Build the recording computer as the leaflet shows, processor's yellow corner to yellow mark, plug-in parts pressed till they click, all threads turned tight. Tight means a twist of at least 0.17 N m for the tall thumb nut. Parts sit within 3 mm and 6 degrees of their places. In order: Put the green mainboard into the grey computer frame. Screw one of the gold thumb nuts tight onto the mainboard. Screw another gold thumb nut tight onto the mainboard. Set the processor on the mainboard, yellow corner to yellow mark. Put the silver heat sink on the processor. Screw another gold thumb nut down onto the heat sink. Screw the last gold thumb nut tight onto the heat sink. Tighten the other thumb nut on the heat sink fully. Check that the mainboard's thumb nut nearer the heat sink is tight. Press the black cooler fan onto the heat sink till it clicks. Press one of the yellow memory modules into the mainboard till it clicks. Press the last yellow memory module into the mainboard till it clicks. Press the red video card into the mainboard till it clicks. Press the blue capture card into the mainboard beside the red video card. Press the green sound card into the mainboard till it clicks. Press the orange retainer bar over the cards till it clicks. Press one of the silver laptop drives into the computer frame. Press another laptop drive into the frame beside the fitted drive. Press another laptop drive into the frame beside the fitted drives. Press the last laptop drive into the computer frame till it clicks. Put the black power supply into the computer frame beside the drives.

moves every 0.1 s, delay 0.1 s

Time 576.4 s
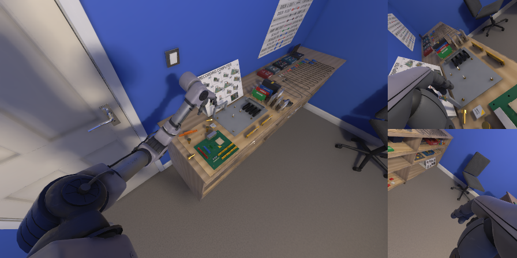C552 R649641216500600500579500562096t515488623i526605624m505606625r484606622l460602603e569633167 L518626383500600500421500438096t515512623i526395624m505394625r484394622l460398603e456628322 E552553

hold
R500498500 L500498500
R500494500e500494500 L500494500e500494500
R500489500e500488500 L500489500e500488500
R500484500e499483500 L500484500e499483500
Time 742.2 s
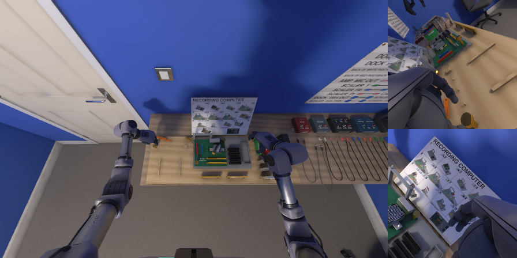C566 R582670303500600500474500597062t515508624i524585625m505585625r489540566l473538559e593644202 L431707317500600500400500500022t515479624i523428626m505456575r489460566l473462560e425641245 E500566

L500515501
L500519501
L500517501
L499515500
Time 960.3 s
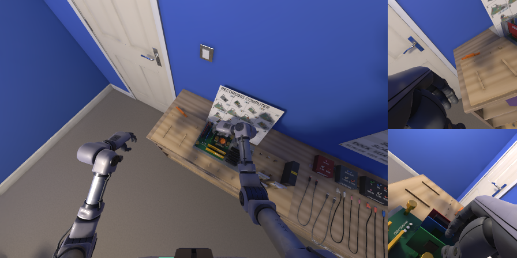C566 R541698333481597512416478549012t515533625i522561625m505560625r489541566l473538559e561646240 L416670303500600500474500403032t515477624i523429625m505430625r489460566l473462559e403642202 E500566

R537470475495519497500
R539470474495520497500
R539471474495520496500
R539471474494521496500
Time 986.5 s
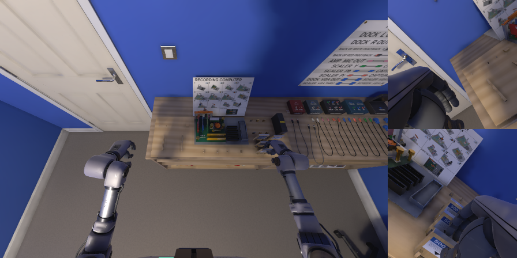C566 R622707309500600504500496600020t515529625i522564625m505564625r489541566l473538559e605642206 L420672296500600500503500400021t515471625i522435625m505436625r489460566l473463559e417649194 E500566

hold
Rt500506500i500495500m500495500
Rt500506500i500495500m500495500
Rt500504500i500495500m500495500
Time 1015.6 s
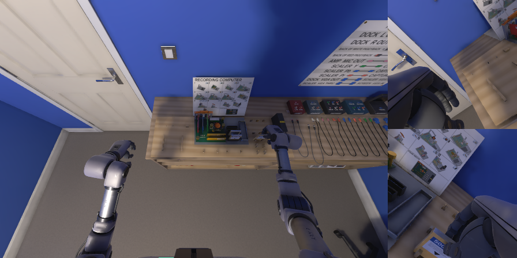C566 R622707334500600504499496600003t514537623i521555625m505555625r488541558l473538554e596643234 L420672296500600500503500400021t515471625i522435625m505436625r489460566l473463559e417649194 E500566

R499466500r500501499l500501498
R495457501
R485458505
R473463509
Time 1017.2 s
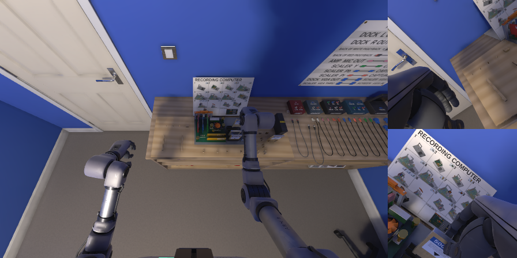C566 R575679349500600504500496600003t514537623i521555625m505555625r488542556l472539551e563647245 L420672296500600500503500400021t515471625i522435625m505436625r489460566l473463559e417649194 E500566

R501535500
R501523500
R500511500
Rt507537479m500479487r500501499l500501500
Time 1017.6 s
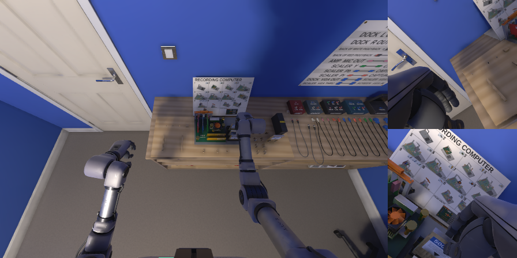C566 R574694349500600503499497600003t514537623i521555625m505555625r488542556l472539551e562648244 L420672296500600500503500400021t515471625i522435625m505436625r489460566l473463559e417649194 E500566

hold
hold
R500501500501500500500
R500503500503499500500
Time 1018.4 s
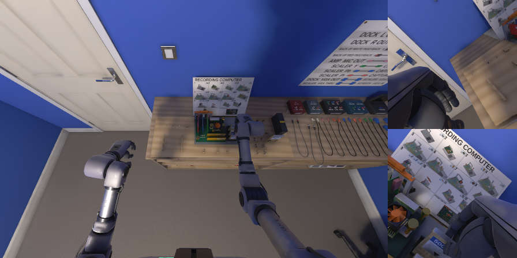C566 R574696349500600507499493600003t515537623i521555625m505555625r488543556l472540551e562649242 L420672296500600500503500400021t515471625i522435625m505436625r489460566l473463559e417649194 E500566

R500506500
R500506500
R500505500
R500505500
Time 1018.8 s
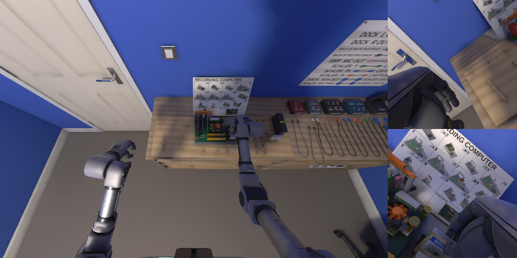C566 R574699349500600507499493600003t515537623i521555625m505555625r488543556l472540551e562649242 L420672296500600500503500400021t515471625i522435625m505436625r489460566l473463559e417649194 E500566

R500506500
R500506500
R500505500
R500505500
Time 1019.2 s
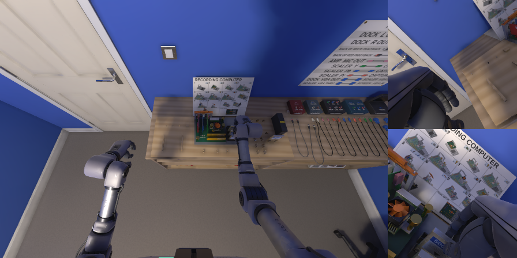C566 R574702349500600507499493600003t515537623i521555625m505555625r488543556l472540551e562649242 L420672296500600500503500400021t515471625i522435625m505436625r489460566l473463559e417649194 E500566

R500506500
R500505500
R500503500
hold
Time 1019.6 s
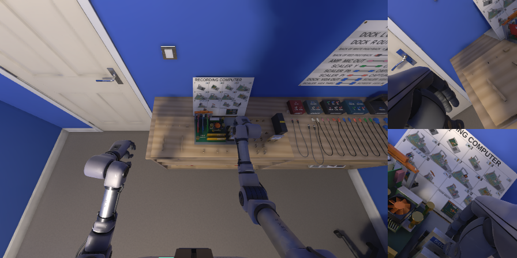C566 R574704349500600507499493600003t515537623i521555625m505555625r488543556l472540551e562649243 L420672296500600500503500400021t515471625i522435625m505436625r489460566l473463559e417649194 E500566

hold
hold
R500500500499499500500
R500502500497499501500
R500503500497499501500
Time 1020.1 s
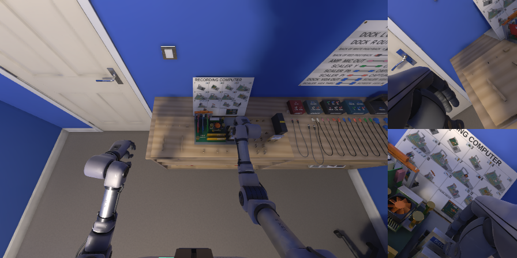C566 R574704349500600506498494600003t515537623i521555625m505555625r488543556l472540551e562648243 L420672296500600500503500400021t515471625i522435625m505436625r489460566l473463559e417649194 E500566

R500505500
R499506498
R499508497
R499510496
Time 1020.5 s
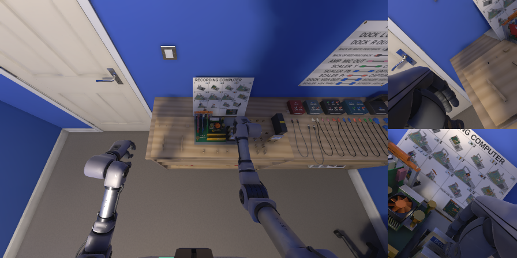C566 R574705349499600504497496600003t515537623i521555625m505555625r488543556l472540551e562648244 L420672296500600500503500400021t515471625i522435625m505436625r489460566l473463559e417649194 E500566

R498512495
R498514494
R498516493t506539478i498479490m500480489
R497518492
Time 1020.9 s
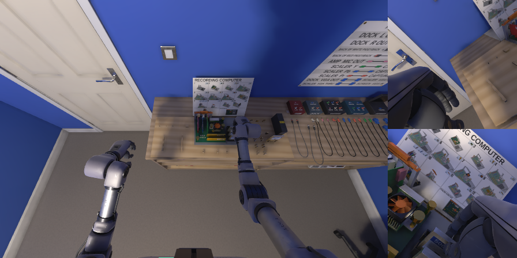C566 R574705349500600505497495600003t515537623i521555625m505554625r488543556l472540551e562648244 L420672296500600500503500400021t515471625i522435625m505436625r489460566l473463559e417649194 E500566

R497520491
R500500498
R500500498498500500500
R499502500500500500500
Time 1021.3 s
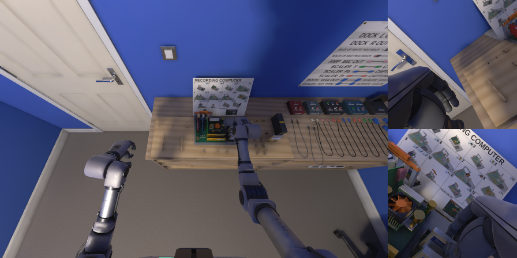C566 R574705349499600504497496600003t514537623i521556625m505555625r488543556l472540551e562648244 L420673296500600500503500400021t515471625i522435625m505436625r489460566l473463559e417650194 E500566

hold
hold
hold
R500502499499500500500
R500502500t504530486i499484493m500484491
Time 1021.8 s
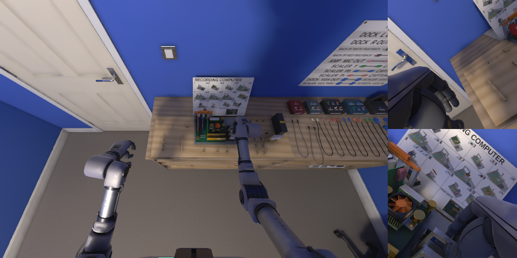C566 R574705349500600505497495600003t514537623i521555625m505555625r488543556l472540551e562648244 L420672296500600500503500400021t515471625i522435625m505436625r489460566l473463559e417649194 E500566

Rt501511496i500494498m500494497
Rt500500499i500501500m500501500
Rt500500499
Rt500500499i500501500m500501500
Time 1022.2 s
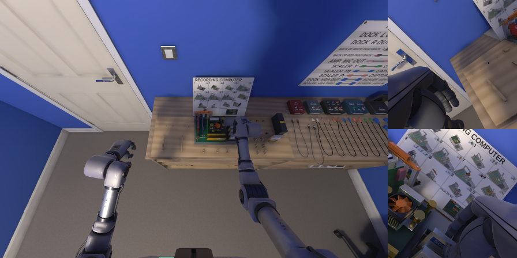C566 R574705349500600504497496600006t514535623i521556625m505556625r488543556l472540551e562648244 L420672296500600500503500400021t515471625i522435625m505436625r489460566l473463559e417649194 E500566

Ri500501500m500501500
R500499499t500498500i500503500m500503500
R500491499t500497501i500504500m500503500
R503482499t500497501m500504500
R516480497t500496501i500505500m500505500r500498504l500499504
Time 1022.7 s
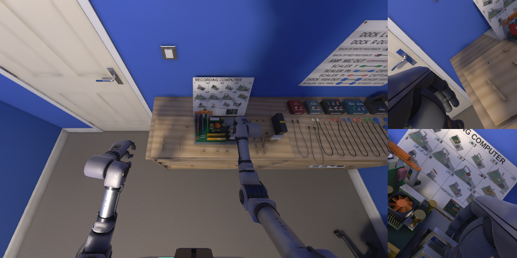C566 R574704349500600504497496600011t514533623i522560625m505559625r488543556l472540551e562648244 L420672296500600500503500400021t515471625i522435625m505436625r489460566l473463559e417649194 E500566

R531483494r500499505l501497505
R544489491t501498500r500499505l501498506
R549494489t501499500r500499506l500499504
R553496488l500500503
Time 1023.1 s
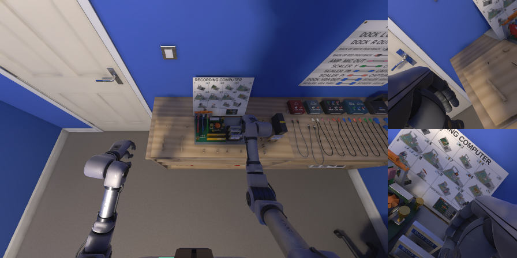C566 R585697347500600504497496600020t514530624i522564625m505564625r488542560l473538556e571648242 L420672296500600500503500400021t515471625i522435625m505436625r489460566l473463559e417649194 E500566

R555495488500501500500r500499504l500500502
R553495488
R553496488
R554495488500501500500
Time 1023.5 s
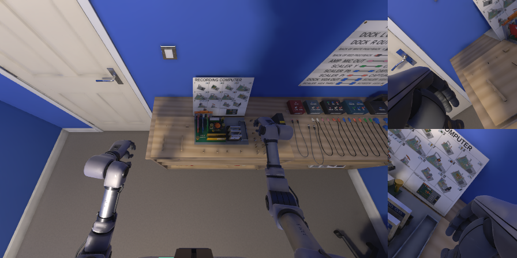C566 R605695342500600504498496600020t515529624i522565625m505564626r489540565l473538559e588645238 L420672296500600500503500400021t515471625i522435625m505436625r489460566l473463559e417649194 E500566

R554495488
R553495488
R551496489
R546499490
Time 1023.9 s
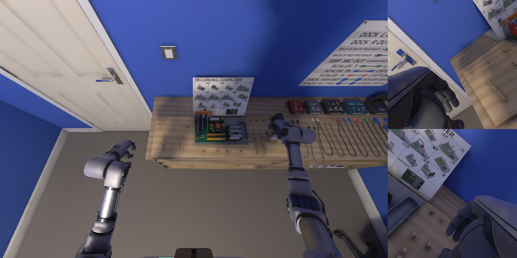C566 R630693336500600504499496600020t515529624i522565625m505564625r489540566l473538559e603638235 L420672296500600500503500400021t515471625i522435625m505436625r489460566l473463559e417649194 E500566

R539504491500501500500
R523509494
R509511498
R502509500
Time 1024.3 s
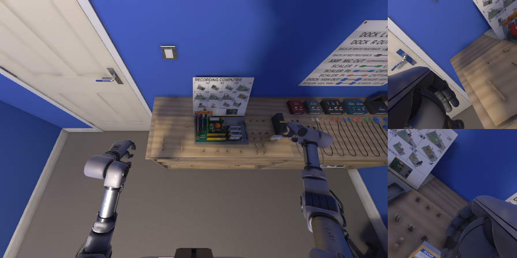C566 R646694333499600504499496600020t515529624i522565625m505564625r489540566l473538559e610632237 L420672296500600500503500400021t515471625i522435625m505436625r489460566l473463559e417649194 E500566

R500504501500500499500
R500500500
hold
R500501500
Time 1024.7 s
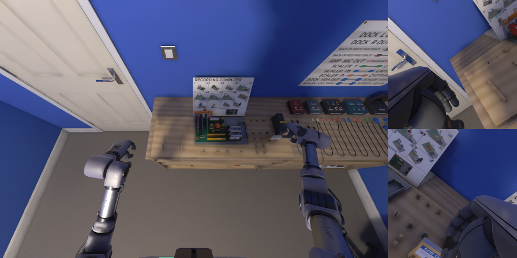C566 R647697333500600504499496600020t515529624i522565625m505564625r489540566l473538559e610632238 L420672296500600500503500400021t515471625i522435625m505436625r489460566l473463559e417649194 E500566

R500507500
R500515500
R499519500
R499518500
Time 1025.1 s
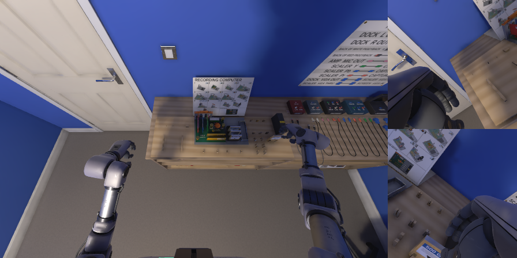C566 R647700333500600504499496600020t515529624i522565625m505564625r489540566l473538559e609632240 L420672296500600500503500400021t515471625i522435625m505436625r489460566l473463559e417649194 E500566

R500515500
R501513500
R500508500
hold
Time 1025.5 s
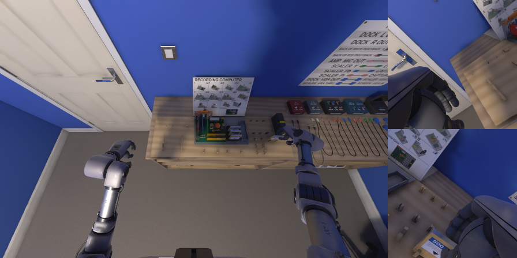C566 R647707333500600504499496600020t515529624i522565625m505564625r489540566l473538559e606632244 L420672296500600500503500400021t515471625i522435625m505436625r489460566l473463559e417649194 E500566

hold
Rt500501500i500498500m500498500
Rt500504500i500495500m500495500
Rm500495500
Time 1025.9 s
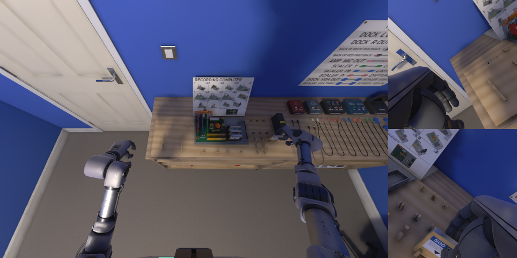C566 R647707333500600504499496600019t515530624i522564625m505563626r489540566l473538559e606632244 L420672296500600500503500400021t515471625i522435625m505436625r489460566l473463559e417649194 E500566

Rt500504501i499495500m500494500
Rt500503501i499495500m500494500
Rt500504500i499495500m500494500
Rt500506500i499494500m500499500
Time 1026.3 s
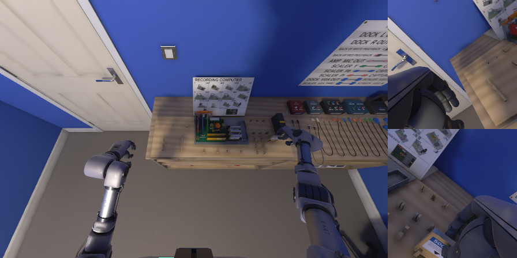C566 R647707333500600504499496600008t515534625i521557626m505556626r489540566l473538559e606632244 L420672296500600500503500400021t515471625i522435625m505436625r489460566l473463559e417649194 E500566

R500500500t500503499m500498499
Rt502518493i499492496m500491495r500500499l500500499
Rt504533484i499484492m500483490r500500497l500500497
Rt506544474i498478488m500478486
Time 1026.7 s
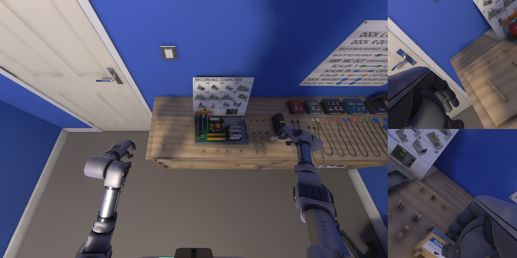C566 R647707333500600504499496600004t515535625i521555626m505555626r489540565l473538559e606632244 L420672296500600500503500400021t515471625i522435625m505436625r489460566l473463559e417649194 E500566

Rt506542476r500500497l500500498
Rt507541476m500478487r500500497l500500498
Rl500500498
Rr500500497l500500498
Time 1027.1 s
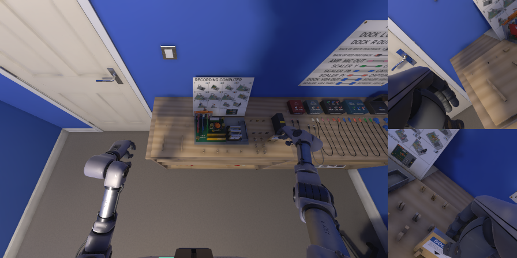C566 R647707333500600504499496600003t514537624i521555625m505555625r489540561l473538555e606632244 L420672296500600500503500400021t515471625i522435625m505436625r489460566l473463559e417649194 E500566

R500498500
R500490500r500501497l500501498
R500480500
R498468501
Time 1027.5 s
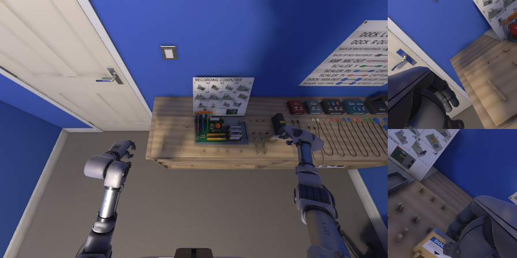C566 R647706333500600504499496600003t514537624i521555625m505555625r488541558l473538554e606632243 L420672296500600500503500400021t515471625i522435625m505436625r489460566l473463559e417649194 E500566

R491461503r500501498l500501498
R476465508
R460476513
R451482516
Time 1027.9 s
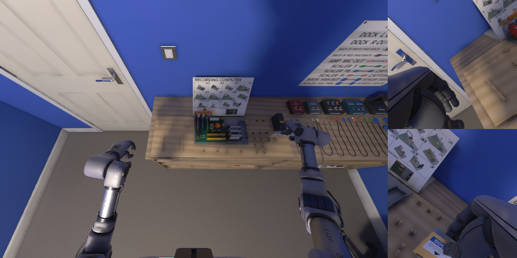C566 R640691335501600504500496600003t514537624i521555625m505555625r488542556l472539551e609633236 L420672296500600500503500400021t515471625i522435625m505436625r489460566l473463559e417649194 E500566

R450483517
R451482517
R450482517
R451482517
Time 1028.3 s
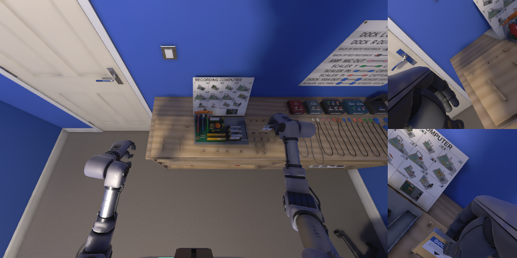C566 R621684341500600504500496600003t514537624i521555625m505555626r488542556l472539551e599639238 L420672296500600500503500400021t515471625i522435625m505436625r489460566l473463559e417649194 E500566

R450482518
R450482517
R450483517
R452485516
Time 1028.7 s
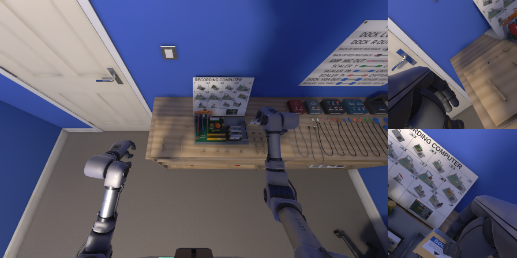C566 R598676349500600504500496600003t514537624i521555625m505555626r488542556l472539551e585643244 L420672296500600500503500400021t515471625i522435625m505436625r489460566l473463559e417649194 E500566

R454488516
R461497513
R468508510499500500500
R476521508
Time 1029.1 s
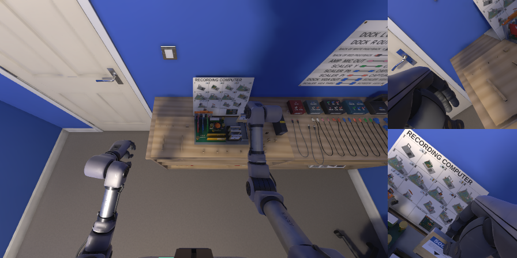C566 R582672354500600504500496600003t514537624i521555625m505555626r488542556l472539551e568644251 L420672296500600500503500400021t515471625i522435625m505436625r489460566l473463559e417650194 E500566

R483531505
R492538502
R497541501
R500534500
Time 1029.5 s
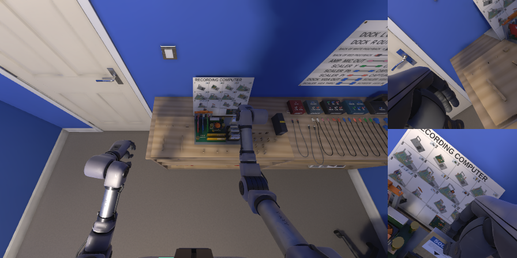C566 R574686357500600503500497600003t514537624i521555625m505555626r488542556l472539551e561644252 L420672296500600500503500400021t515471625i522435625m505436625r489460566l473463559e417649194 E500566

R500524500t508540477i498477488r500501500l500501500
R501511500
hold
hold
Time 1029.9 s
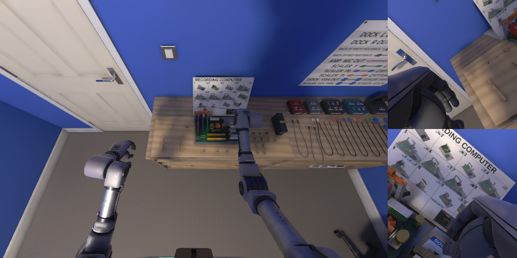C566 R574695357500600503500497600003t515537624i521555625m505554625r488543555l472540551e561644252 L420672296500600500503500400021t515471625i522435625m505436625r489460566l473463559e417649194 E500566

hold
hold
R500501500501499500500
R500502500501497500500
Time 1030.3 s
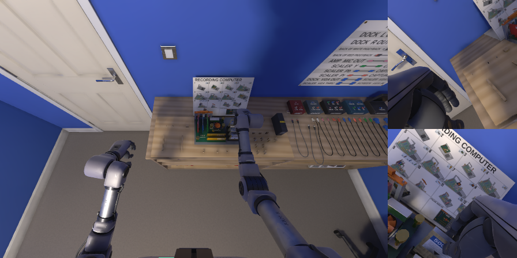C566 R574695357500600503500497600003t516537624i521555625m505554625r488543556l472540551e561644252 L420672296500600500503500400021t515471625i522435625m505436625r489460566l473463559e417649194 E500566

R500503499501496500500
R500502500501497500500
R500504500
R500505500
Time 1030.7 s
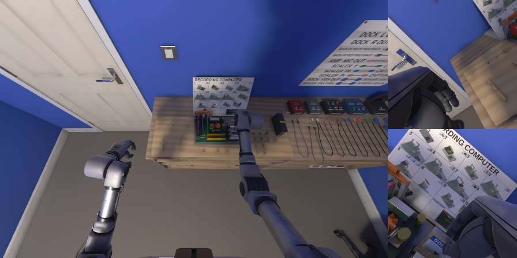C566 R574696357500600505495495600003t516537624i521555625m505554625r488543556l472540551e562644251 L420672296500600500503500400021t515471625i522435625m505436625r489460566l473463559e417649194 E500566

R500505500
R500505500
R500505500
R500506500
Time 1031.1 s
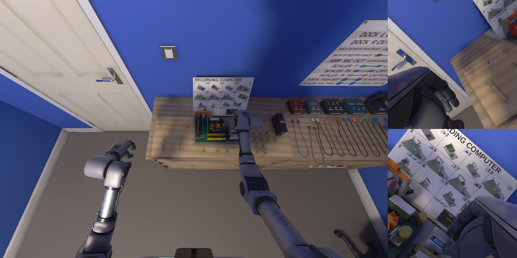C566 R574699357500600505495495600003t516537624i521555625m505554625r488543556l472540551e562644251 L420672296500600500503500400021t515471625i522435625m505436625r489460566l473463559e417649194 E500566

R500506500
R500505500
R500505500
R500506500
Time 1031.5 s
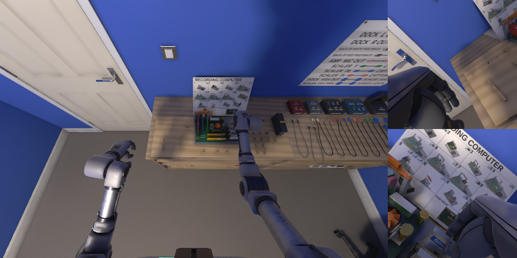C566 R574701357500600505495495600003t516537624i521555625m505554625r488543556l472540551e562644252 L420672296500600500503500400021t515471625i522435625m505436625r489460566l473463559e417649194 E500566

R500506500
R500506500
R500506500
R500504500
